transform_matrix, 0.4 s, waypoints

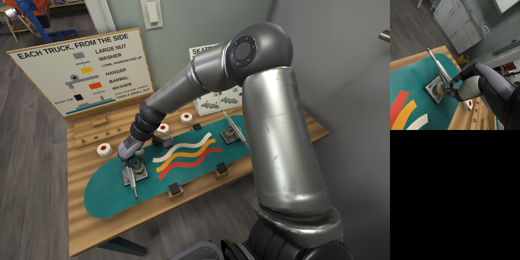R 437 28 128, 1 3 -100, -14 99 3, 4, tips 13 27 104, 13 50 105, 5 38 52, -8 36 46. Base. Head -25 52. Camera 120 -33 635, 56 -26 -79, -42 -91 0
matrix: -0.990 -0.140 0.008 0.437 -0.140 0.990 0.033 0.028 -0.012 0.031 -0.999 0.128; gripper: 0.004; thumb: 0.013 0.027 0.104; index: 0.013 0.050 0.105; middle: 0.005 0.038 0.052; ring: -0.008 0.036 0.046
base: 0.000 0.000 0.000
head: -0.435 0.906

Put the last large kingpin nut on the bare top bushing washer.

matrix: -0.638 0.770 0.029 0.438 0.770 0.637 0.011 0.029 -0.010 0.029 -1.000 0.128; gripper: 0.000; thumb: 0.014 0.044 0.098; index: 0.016 0.032 0.098; ring: -0.008 0.035 0.047
